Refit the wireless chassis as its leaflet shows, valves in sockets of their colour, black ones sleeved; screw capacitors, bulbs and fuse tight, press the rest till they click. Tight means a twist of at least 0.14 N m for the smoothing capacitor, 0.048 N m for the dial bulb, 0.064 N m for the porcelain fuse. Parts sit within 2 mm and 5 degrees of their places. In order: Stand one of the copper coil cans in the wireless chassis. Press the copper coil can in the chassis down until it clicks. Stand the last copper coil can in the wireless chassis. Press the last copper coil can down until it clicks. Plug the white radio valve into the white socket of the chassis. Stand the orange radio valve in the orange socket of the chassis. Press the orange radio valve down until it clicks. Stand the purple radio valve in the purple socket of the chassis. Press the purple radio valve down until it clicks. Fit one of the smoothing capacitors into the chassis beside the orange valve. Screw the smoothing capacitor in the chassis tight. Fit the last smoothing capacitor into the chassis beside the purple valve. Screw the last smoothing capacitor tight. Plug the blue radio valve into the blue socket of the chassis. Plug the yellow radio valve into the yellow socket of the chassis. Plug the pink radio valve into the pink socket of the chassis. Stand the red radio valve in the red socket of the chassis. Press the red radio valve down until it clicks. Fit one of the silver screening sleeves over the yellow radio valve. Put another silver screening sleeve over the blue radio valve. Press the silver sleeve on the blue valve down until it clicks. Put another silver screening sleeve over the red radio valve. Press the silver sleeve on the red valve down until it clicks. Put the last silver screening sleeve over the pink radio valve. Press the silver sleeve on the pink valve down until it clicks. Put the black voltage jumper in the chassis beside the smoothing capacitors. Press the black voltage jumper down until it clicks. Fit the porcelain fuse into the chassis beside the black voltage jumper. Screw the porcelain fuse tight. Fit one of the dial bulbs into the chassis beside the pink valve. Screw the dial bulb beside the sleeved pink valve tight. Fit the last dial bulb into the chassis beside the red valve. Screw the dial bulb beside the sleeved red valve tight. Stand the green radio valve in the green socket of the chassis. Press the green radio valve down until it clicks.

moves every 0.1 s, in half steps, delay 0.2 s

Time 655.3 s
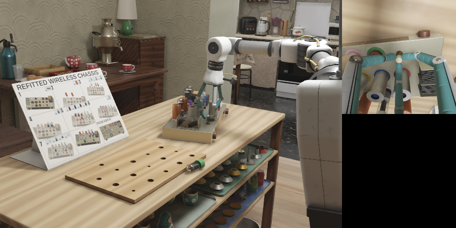C516 R543616651493600507436501423014t500487699i511507698m488507699e624542597

R500500497510356490500e494498499
R500500497511356491500i499498500
R500500497511358491500
R502500496511358491500
R502500496510356490500
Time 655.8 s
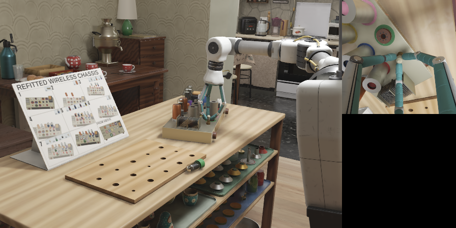C516 R543616652493600507530508405014t500487699i512507699m488507699e623542597

R500500497510356490500e494496499
R500500497510356490500
R500498497511356491500
R500500497511356491500i499500500
R502500496510356490500
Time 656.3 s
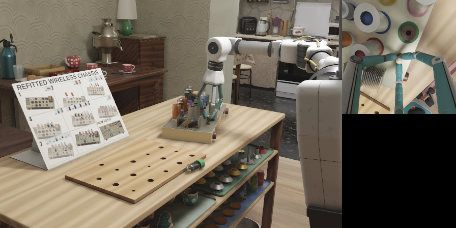C516 R543616652493600507597508475014t500487699i511506699m488507699e623542597

R500500497510358490500
R500500497510358490500
R500500497510358490500e493498501
R502500496510356490500
R502500496510356490500i501500500
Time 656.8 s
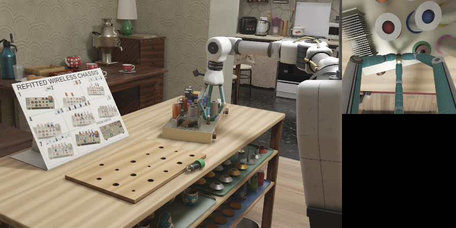C516 R543616652493600507574500568013t500487699i510506699m488507700e623543597

R502500496508356491500
R500500497508356491500
R500500497510356490500
R500498497509380493500e496498501
R500498497506424495500
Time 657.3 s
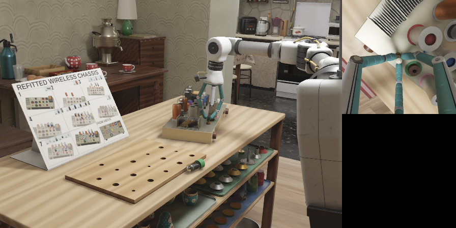C516 R543616651493600507482492598014t500487699i511506699m488507699e623544597

R502500496503464498500
R500500497
R500500497500496500500t500499500m502499499
Rt500503499i494497498m507496497
Rt500508497i489494496m512493495
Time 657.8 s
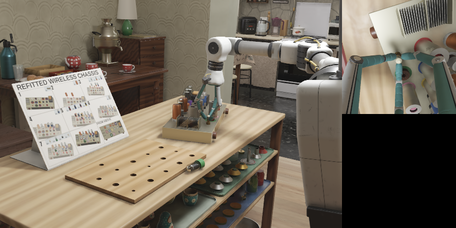C516 R543616651493600507451491586014t500487699i511506699m488507699e624543597

Rt500511496i486492494m514492494
R502500496498524501500i487493495
R502500496495566504500
R502500496493606508500m513492495
R500500497492632509500
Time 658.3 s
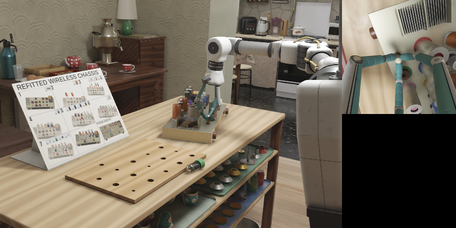C516 R543616652493600507461491592009t500488698i509505698m491506698e623543597

R500500497492640509500e493496501
R499500496490642510500
R499500496490642510500
R499500496490644510500
R499500496490644510500m511491496
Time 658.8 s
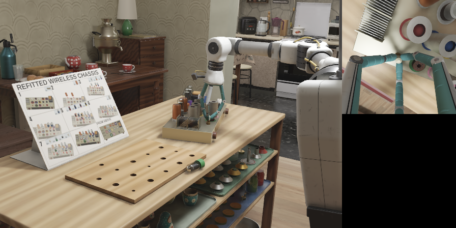C516 R543616652493600507552498586009t500488698i509505698m492506698e624543597

R499500496490644510500e497494500
R499500496490644510500
R498500497490644510500
R498500497492644509500
R499500498492644509500i486494495m511489495
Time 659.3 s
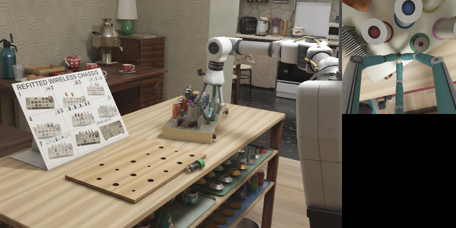C516 R543616651493600506600507502009t500489698i509505698m492506698e624543597

R499500498492642509500
R499500498490642510500
R499500498492644512500e496498501
R499500498492644512500
R499500498490644510500
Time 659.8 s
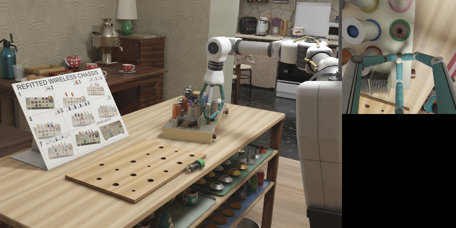C516 R543616651494600506556509417009t500489698i509505698m491506698e623543597

R499500498490644510500
R499500498490644510500e491496502
R499500498492644509500
R499500498492644509500
R499500498492644509500
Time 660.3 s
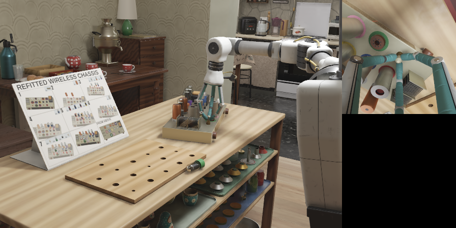C516 R543616651493600506460503408009t500489698i509505698m491506698e623542597

R500500500490644510500
R502500499490644510500e497496500
R502500499490644510500
R502500499492644509500
R502500499493620508500t500509498m511489495
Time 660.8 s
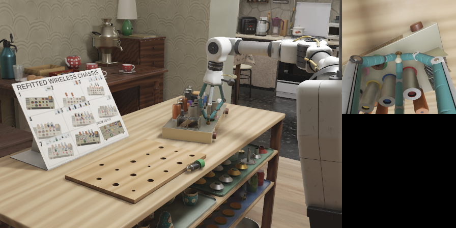C516 R543616651493600506401494485009t500488698i509505698m491506698e623542597

R502500499497576505500
hold
hold
R500500497500504500500
hold
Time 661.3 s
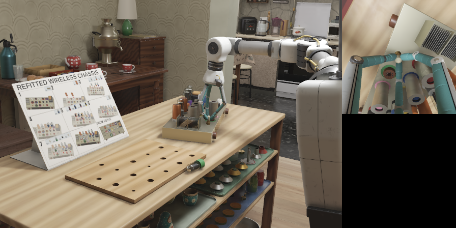C516 R543616651493600507407491537009t500488698i509505698m491505699e623542597

hold
Rt500507498i490496496m508492496
Rt500502500i497499499m503497499
Rt500499500i501500500m499500500
Rt500499500i501501500m499501500
Rt500498500i501501500m498501500
hold
R502500496500492500500
R502500496503458498500
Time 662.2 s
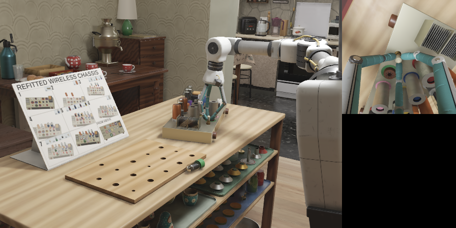C516 R543616652494600507408491538014t500485699i511506699m489507699e623542597

R502500496506418495500t500502500
R502500496508386494500e496496501
R500500497508372491500
R500500497510366490500
R500500497510364490500
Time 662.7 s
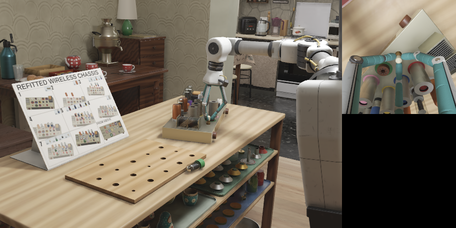C516 R543616651493600507401494485013t500487699i511506699m489507699e624542597

R502500496510364490500
R502500496509364493500t500500499
R500500497509364493500
R500500497509364493500e496500501
R500500497510364490500i500499499
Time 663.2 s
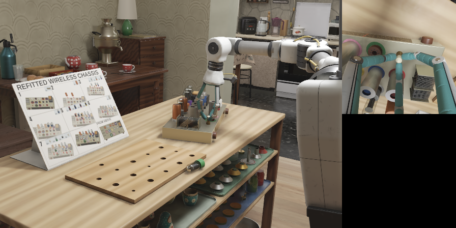C516 R543616651493600507454503411014t500487698i511506699m489507699e624543597

R500498497511366491500
R500500497510366490500
R500500497510364490500
R500500497508364491500
R500500497509370493500e496496501
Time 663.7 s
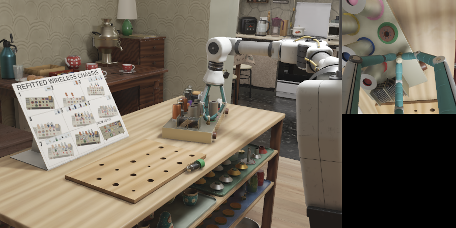C516 R543616651494600507545509411014t500487698i512506698m488507699e623543597

R502500496506406495500i499499500
hold
Ri499500500
Rt500499501i502502501m502499500
Rt500501501
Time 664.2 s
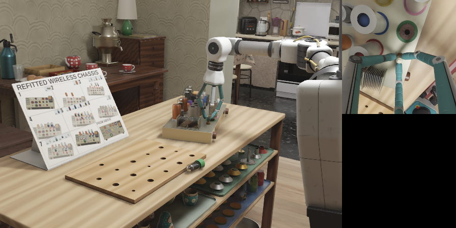C516 R543616651493600506588509453014t500487698i512506698m488507699e623542597

Rt500502501
Rt500499500i500500501
Rt500502499i494497498m506496498
Rt500506497i489494496m511493495
Rt500508497i489493495m512493495
Rt500505498i492495497m510495496
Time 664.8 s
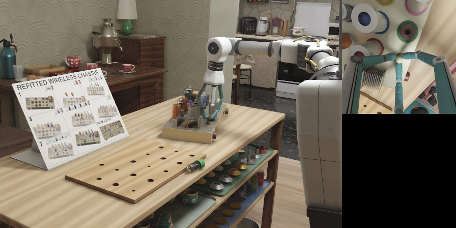C516 R543616651493600506588509453012t500488698i511506699m490505699e624542597

R500498497500506500500t500504499
R500498497498542504500i492496497
R500498497495582507500
R502500499493616508500
R500500497492630509500
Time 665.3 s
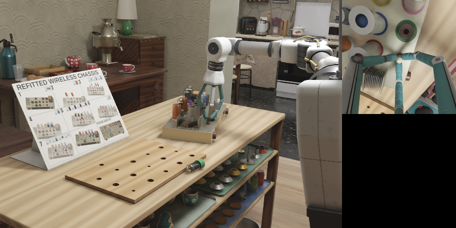C516 R543616651493600507578510438010t500489698i511506698m491505699e624542597

R500500497491636507500t500505499i491496497m510494496
R500500497492636509500t500506498i489495496m512492495
R500500497490638510500t500508497i488494495m513492494e491494502
R500500497490638510500i487494495m514491494
R500498497490638510500
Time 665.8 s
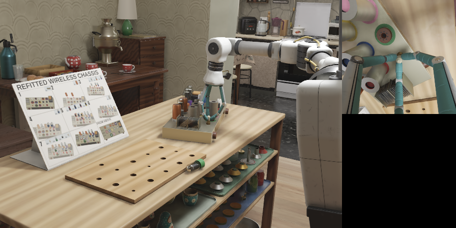C516 R543616651493600507496507400009t500489698i511505698m491505699e624543597

R500498497491630507500
R502498496494594505500
Ri486495495
Rt500506498i489496496m511493495
Rt500504499i491498497m509495496
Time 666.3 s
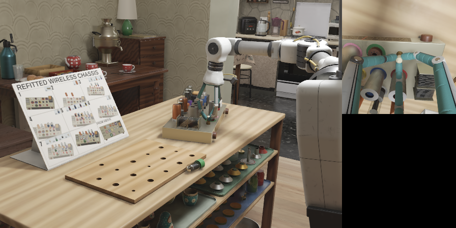C516 R543616651494600507427500431009t500489698i510505698m491505699e623542597

R500498497500502500500m509494496
hold
hold
hold
hold
hold
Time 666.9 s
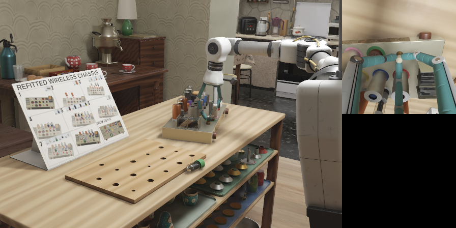C516 R543616651494600507426500433009t500489698i510506698m491505699e623542597

hold
R501498494
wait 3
Rt500509497i486495495m515491493
Rt500512495i482493493m518489491
R500498497500524503500m519489491
R500498497497568505500
R500496497493610508500
R501498494490634510500i482493493e497494500
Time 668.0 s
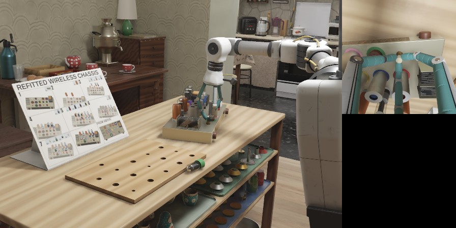C516 R543616651494600507422499438008t500489697i510505698m492505699e623542597

R501498494492618509500t500511496i481494493
R501496494495578507500m516486491
Rt500514495i476495491m518484490
Rt500516494i473494489m520481488
Rt500518493i470493487m523479486
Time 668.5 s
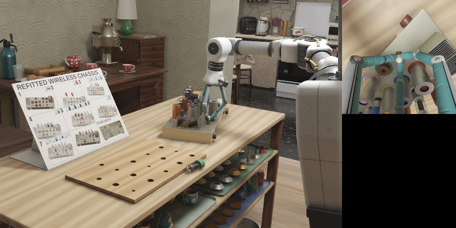C516 R543616652493600507401493507008t500490697i511503698m494507699e624541597

hold
R498496494500504500500i470494487m522479486
R498496494498522501500m522478486
R498496494497540502500
R501496494497540502500
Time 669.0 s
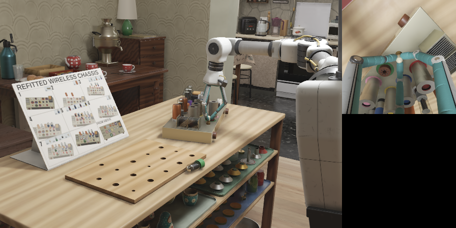C516 R543616652493600507401493512008t500490697i511503698m493506699e623541597

Ri469495487m522478486
hold
Ri469497488m521476486
R499496496
Ri468498488m521475486
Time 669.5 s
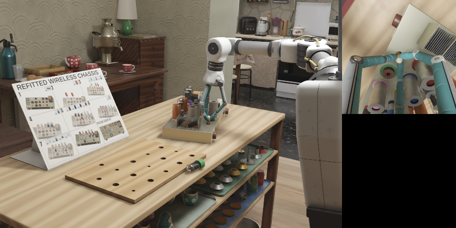C516 R543616652494600506405492529008t500490697i511503698m493507699e623541597

R499496496503488500500
R499496496504466499500i468499487m521474485
R499496496503456498500t500509497i485497495m511488494
R499498496502466499500t500501500i500499500m501500500
Rt500499500i501500500m500501500
Rt500499500i501501500m500502500
Rt500499499i501501499m499501499
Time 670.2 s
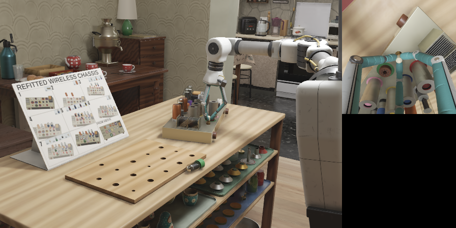C516 R543616652493600507401493510010t500488698i512503698m492506699e623542597

R502500496i502501499m499501499
Rt500500499i502501500
hold
R503500498503476498500t500498501i497502500m500497499
R500500497506434495500t500505499i488496497m509492496
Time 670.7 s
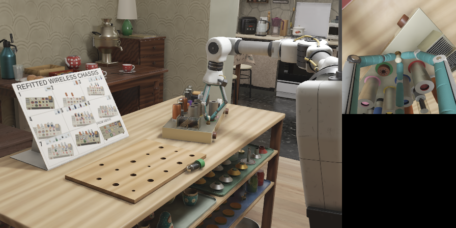C516 R543616651493600506401492508015t500486697i514505698m491508698e623542597

R500500497509392493500t500514496i479490492m519487491
R502500496508368491500t500516495i479489491m523486490e493498501
R503500498510360490500t500509497i488492495m516492494
R502500499510356490500t500503499i496494498m511496497
R502500499511356491500t500501500i501493499m509500498
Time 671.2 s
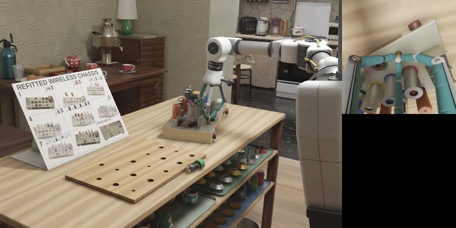C516 R543616651493600507412497453008t500488697i506507697m491503698e623542597

R502500499510356490500t500499501i504493500m507504499
R505500496508380491500t500498501i504493500m504506500
R506502498506422495500t500498500i504495500m501504500
R504502499503462498500t500497500i501499500m499499500
Rt500498501i503504501m493501501
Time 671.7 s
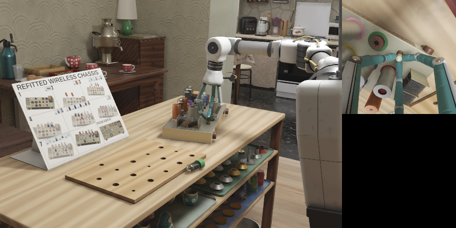C516 R543616651493600506486505401012t500486698i511506698m493507698e623543597

R500500497t500501502i502503502m497499501
Rt500502501i502502501m498499501
Rt500504500m499500500
Rt500505500
hold
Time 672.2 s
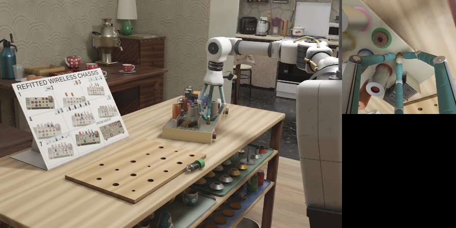C516 R543616651493600506496506400017t500485700i514508700m488507699e623543597

Rt500500499i499500500m501500500
Rt500505497i492495497m508495497
Rt500513495i482490493m518490493
Rt500521492i474485488m526485488
Rt500521492i475485488m526485488
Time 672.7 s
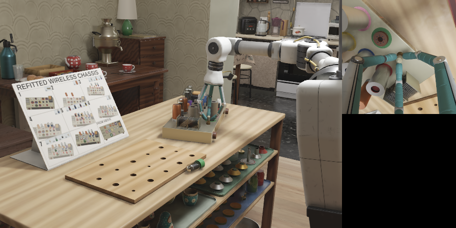C516 R543616651493600507496506400010t500489698i511506698m490506698e623543597

R500498497498522501500
R500498497497560505500e493490501
R502498496495598507500i475486488m524486488
R502498496493620508500i474487488m523485488
R502500496493606508500t500517493i477491490m518485490
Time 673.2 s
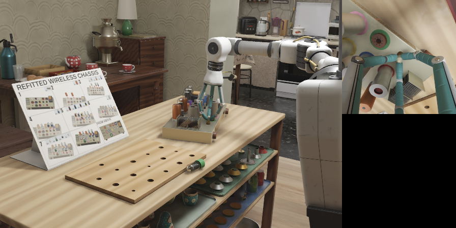C516 R543616652493600507471504404008t500490698i511504698m493507698e623542597

R502500496495570504500t500515494i478496492m513485492
Rt500517493i473497490m513482491
Rt500519492i470496488m515479490
Rt500520492i468496488m516477489
hold
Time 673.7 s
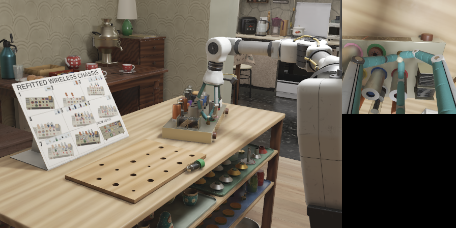C516 R543616652493600507430500428008t500491698i513501698m496508697e623542597

R502498493500492500500i468497488m515476489
R502498493503458498500i467498488m515475489
R502498493505424496500t500515494i478493491m514486492
R502500493505426496500t500505499i492499498m504494498
R501500494503450498500t500499500i501499500m501501500
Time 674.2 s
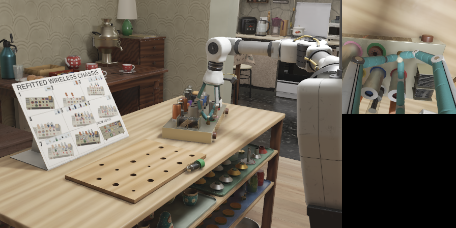C516 R543616652493600507443502418008t500490698i512502698m494507698e623542597

Ri502499500m501502500
R502500496t500499499i502500500m500502499
Rt500499499i502501499m499501499
Rt500498500i503501500m498501500
Rt500498500i501501500m498501500
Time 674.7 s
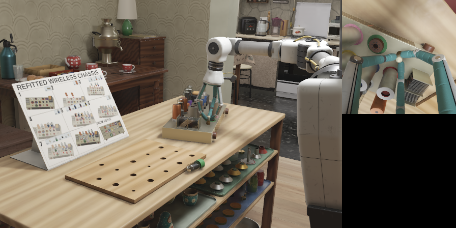C516 R543616651493600507462504407013t500487698i515502698m493510698e624542597

R500496497m499501500
R500480497t500498501i500503501m496500501
R501460494t500497501i500504501m494500501
R498440484i500504501m494499501
R496434470t500497501i501503501m496500501
